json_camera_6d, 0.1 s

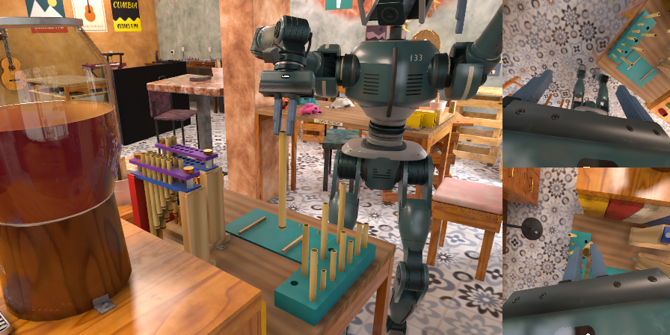R 68 -81 797, -9 100 -2, -95 -8 30, 15. L 494 -288 771, 2 94 34, -96 -8 28, 110. Base. Camera 615, -2 -94 -34
{"right": {"position": [0.068, -0.081, 0.797], "rotation": [-0.296, -0.051, -0.954, -0.951, -0.083, 0.299], "gripper": 0.015}, "left": {"position": [0.494, -0.288, 0.771], "rotation": [-0.293, 0.331, -0.897, -0.956, -0.078, 0.284], "gripper": 0.110}, "base": [0.000, 0.000, 0.000]}

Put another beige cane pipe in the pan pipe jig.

{"right": {"position": [0.038, -0.124, 0.805], "rotation": [-0.349, -0.056, -0.936, -0.930, -0.103, 0.353], "gripper": 0.011}, "left": {"position": [0.494, -0.288, 0.771], "rotation": [-0.293, 0.331, -0.897, -0.956, -0.078, 0.284], "gripper": 0.110}, "base": [0.000, 0.000, 0.000]}
